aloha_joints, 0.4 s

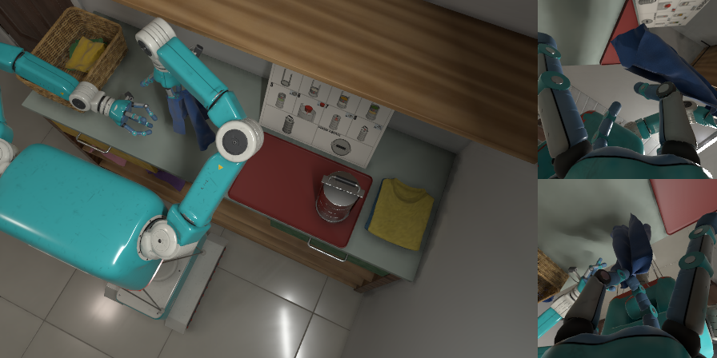R joints 122 48 -72 87 123 -106 -123, 405 -109 385, 0 0 -100, -97 -25 0, 0, tips 0 -6 122, 95 0 109, 0 7 122, -95 0 109. L joints 98 63 -104 133 -75 -9 56, 353 7 193, 9 -95 -31, 96 0 28, 30, tips 0 21 123, 96 0 108, 0 -22 123, -96 0 109. Torso joints 380. Base. Camera -44 -583 1330, 31 14 -94, 40 -92 0
[1.712, 1.101, -1.815, 2.319, -1.310, -0.166, 0.970, 0.24, 0.000, 0.021, 0.123, 0.096, 0.000, 0.108, 0.000, -0.022, 0.123, -0.096, 0.000, 0.109, 2.123, 0.841, -1.250, 1.514, 2.150, -1.855, -2.146, 0.00, 0.000, -0.006, 0.122, 0.095, 0.000, 0.109, 0.000, 0.007, 0.122, -0.095, 0.000, 0.109, 0.380, 0.000, 0.000, 0.000]

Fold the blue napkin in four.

[1.700, 1.046, -1.791, 2.270, -1.294, -0.155, 0.990, 0.24, 0.000, 0.021, 0.123, 0.096, 0.000, 0.108, 0.000, -0.022, 0.123, -0.097, 0.000, 0.108, 2.123, 0.841, -1.250, 1.514, 2.150, -1.855, -2.146, 0.00, 0.000, -0.002, 0.121, 0.097, 0.000, 0.108, 0.000, 0.002, 0.120, -0.097, 0.000, 0.108, 0.380, 0.000, 0.000, 0.000]
